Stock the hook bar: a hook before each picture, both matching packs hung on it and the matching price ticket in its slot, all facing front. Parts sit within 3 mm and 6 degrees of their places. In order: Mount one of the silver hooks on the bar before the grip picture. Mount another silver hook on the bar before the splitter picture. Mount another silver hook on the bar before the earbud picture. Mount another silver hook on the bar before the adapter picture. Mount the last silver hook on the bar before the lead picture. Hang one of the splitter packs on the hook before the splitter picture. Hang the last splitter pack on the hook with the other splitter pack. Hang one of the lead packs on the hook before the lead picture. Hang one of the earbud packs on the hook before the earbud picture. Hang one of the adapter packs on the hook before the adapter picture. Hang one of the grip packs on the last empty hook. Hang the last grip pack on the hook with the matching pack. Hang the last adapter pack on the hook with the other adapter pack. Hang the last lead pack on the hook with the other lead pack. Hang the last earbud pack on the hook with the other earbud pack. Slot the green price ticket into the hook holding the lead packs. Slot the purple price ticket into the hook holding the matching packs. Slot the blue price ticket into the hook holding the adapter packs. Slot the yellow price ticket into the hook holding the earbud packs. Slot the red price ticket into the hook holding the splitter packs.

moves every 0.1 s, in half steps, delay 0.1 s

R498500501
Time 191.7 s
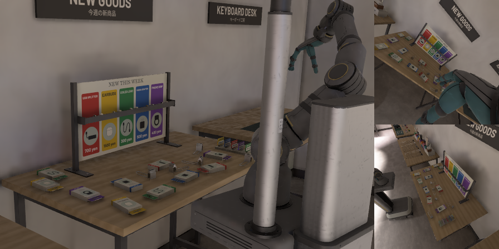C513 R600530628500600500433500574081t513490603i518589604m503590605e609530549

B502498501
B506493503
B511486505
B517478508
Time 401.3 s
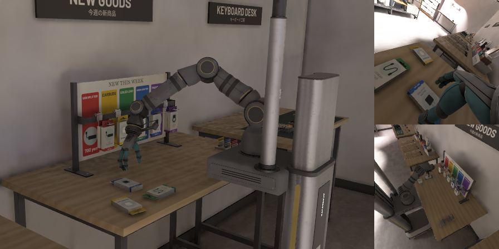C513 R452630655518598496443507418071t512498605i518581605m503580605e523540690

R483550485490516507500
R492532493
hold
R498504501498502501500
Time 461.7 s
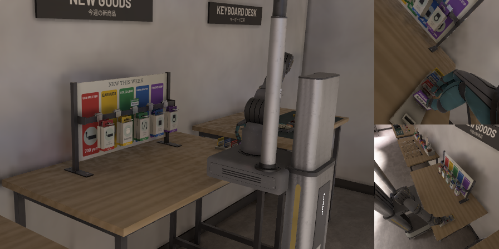C513 R571632781496600503419495558016t513525605i518554605m504553605e598532711

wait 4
R497500500
R496500501
hold
hold
hold
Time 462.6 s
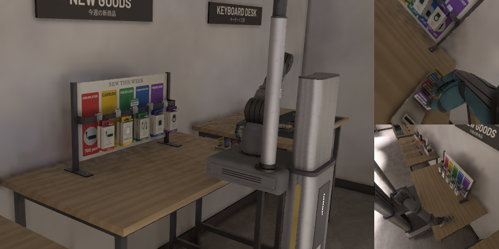C513 R571632781496600503419495558016t513525605i518554605m504553605e598532711

R499506498
R497516500
R497528500501500502500
R498534501
R500534500
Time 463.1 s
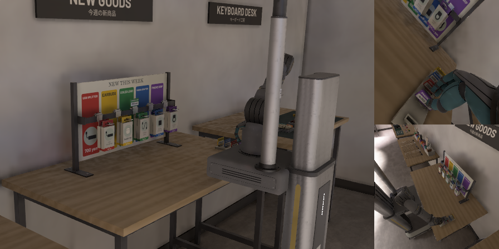C513 R571635781496600503419495558016t513525605i518554605m504553605e599533712

R500526500
R497516500
R498506501
hold
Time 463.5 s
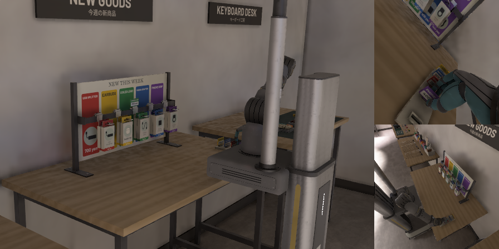C513 R571639781495600503419494558016t513525605i518554605m504553605e601536714

Rt500504500i500497500m500497500
Rt500506500i500495500m500495500
Rt500506500m500495500
Rt500506500i500495500m500494500
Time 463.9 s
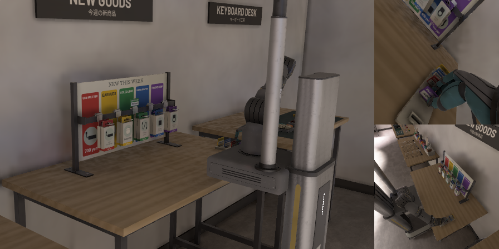C513 R571639781495600503419494558009t513529605i518551605m504550606e601536714

Rt500505500i500495500m500494500
Rt500505500i500495500m500494500
Rt500501499i500494499m500499499
Rt500506498i499498499m500498499
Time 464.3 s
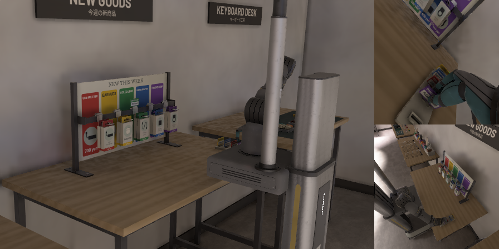C513 R571639781495600503419494558001t513532606i518546606m504545606e601536714

Rt501511496i499496498m500497498
Rt501514495i499495498m500496498
Ri499494497
R500490500i499493497m500495497
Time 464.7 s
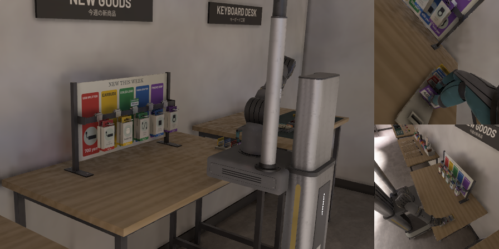C513 R571639781495600503419494558000t513533605i518546606m503545606e601536714

R500480500
R500464500
R497454500
R497454500
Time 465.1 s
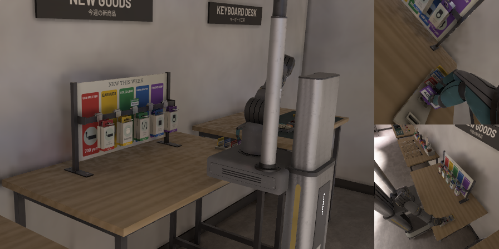C513 R571636781495600503419494558000t513534605i517546605m503545605e600535713

R498460501
R498474501
hold
hold
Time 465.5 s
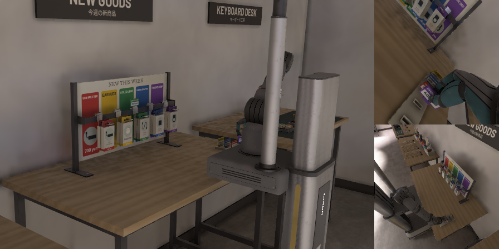C513 R571629781496600503419494558000t513534605i517546605m503545605e598531710

hold
R496482501
R487462500t501510497i500495498m501497499
R459440499t500508497
R428430497500498503500i500496499
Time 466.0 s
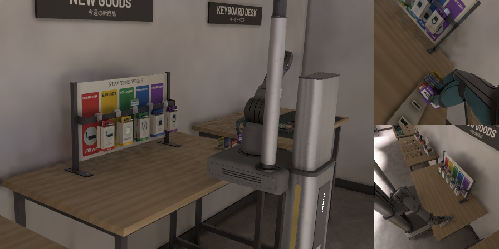C513 R571627781495600503419494558000t513533605i517546605m503545605e597529709

R393428498t500507498
R372430500501496504500
R358432502
R354430503501496504500t500507498m500497499
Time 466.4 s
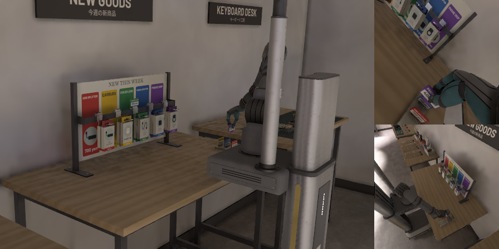C513 R558617781494600503418494557000t512533605i517546606m504546606e588523705

R354428506500496503500i500496499
R355424507501496502500
R358422508501496502500
R359418509501496502500t500506498
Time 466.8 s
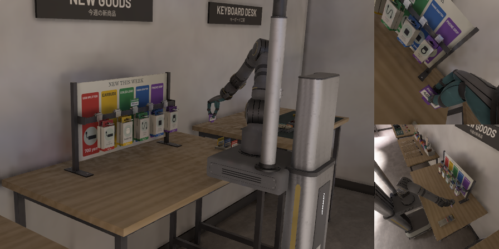C513 R534605782493600503417492556000t512533605i518546606m503546606e578520703

R362416510i500497498
R363416511500498500500
R363416511500498500500
R362418514
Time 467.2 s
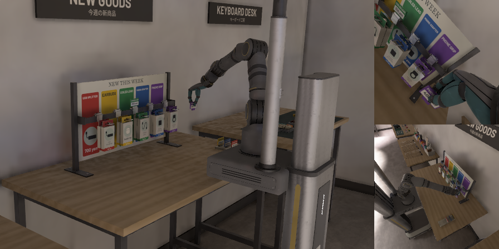C513 R507589784492600503416492554000t512533605i518546605m503546606e568521704

R370428514
R380442514
R400468511
R423492508
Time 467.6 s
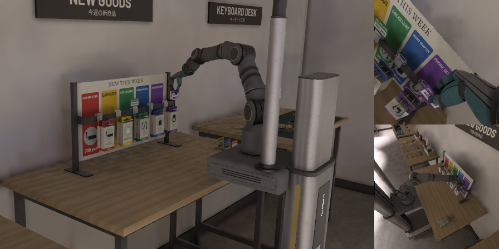C513 R485577786493600503415492553000t512533605i518546605m503546606e556527709

R452516506
R475528504
R491524502
hold
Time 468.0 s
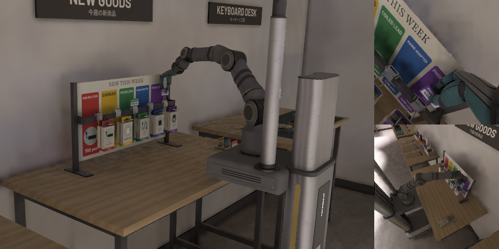C513 R475577787492600503416492553000t512533605i518546605m503546606e550533712

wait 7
R501500502
hold
hold
hold
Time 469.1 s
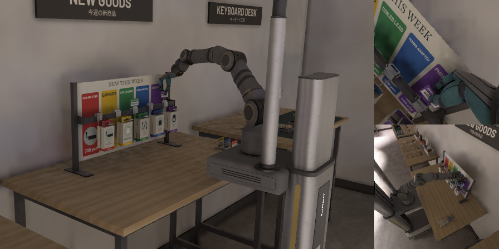C513 R475579787492600503416492553000t512533605i518546605m503546606e550533712

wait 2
R502498499505500496500
R503500500508502494500
R502500499508502494500
R500504500
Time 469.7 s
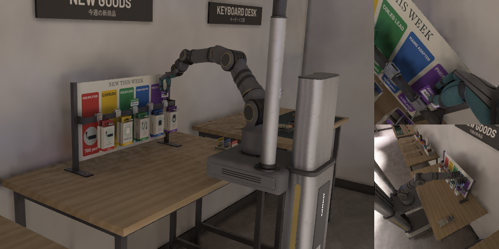C513 R475579787494600506416492553000t512533605i518546605m503546606e549532712

R500504500
R500506500
R500508500
R500508500
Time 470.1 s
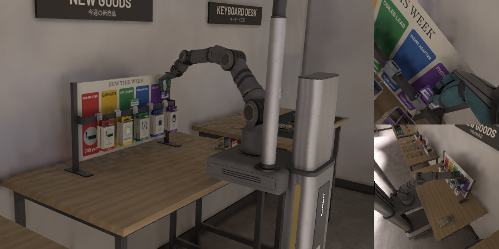C513 R475580787495600507416492553000t512533605i518546605m503546606e549532711

R500508500500496500500
R500508500500492500500
R501508502500490500500
R501508502500490500500
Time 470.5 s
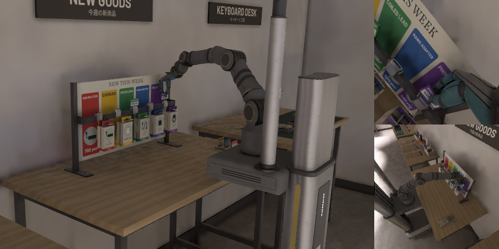C513 R475582787495600507414492551000t512533605i518546605m503546606e549532711

R501506502
R500506500500496500500
hold
hold
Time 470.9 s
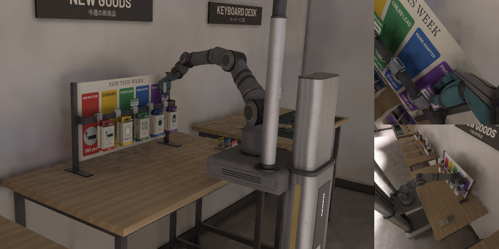C513 R475583787495600507413492548000t513533605i518546605m503545606e550533713

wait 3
Rt501503499i500498500m500498499
Rt500499500i500499500m500499500
Ri500501500m500501500
Rt500499500i500502500m500502500
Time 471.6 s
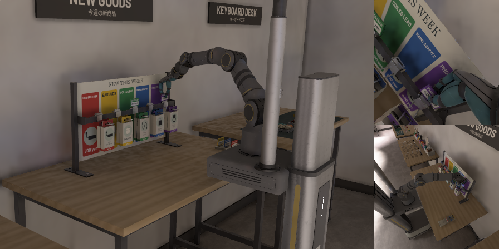C513 R475583787495600507413492548001t513532605i518547606m503545606e550533713

Rt500498500i500503500m500503500
Rt500497500i500503500m500503500
Rt500495500i500505500m500506500
Ri500503500
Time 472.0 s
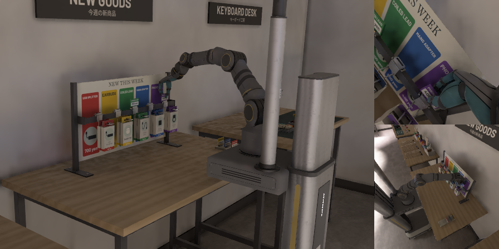C513 R475583787495600507413492548006t513530605i518549605m503548606e550533713

hold
hold
hold
Rm500500499
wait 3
R502482499
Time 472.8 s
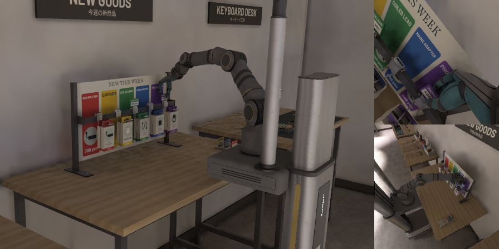C513 R475583787495600507413492548014t513526605i518552605m503553605e550533713

R504464499
R522444499
R546444498499498498500t500499499i499501500m500501500
R584480499496498498500
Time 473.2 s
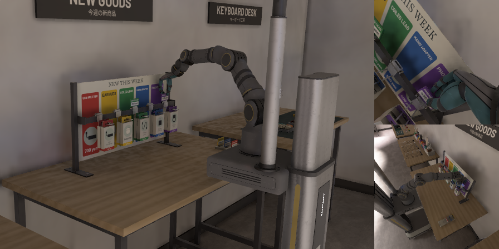C513 R476578787495600507413492548014t513526605i518552605m503553605e550532712

R617526499495498496500t500499500i500501500
R636568500495500496500
R640588502495500496500
R639596505496502498500
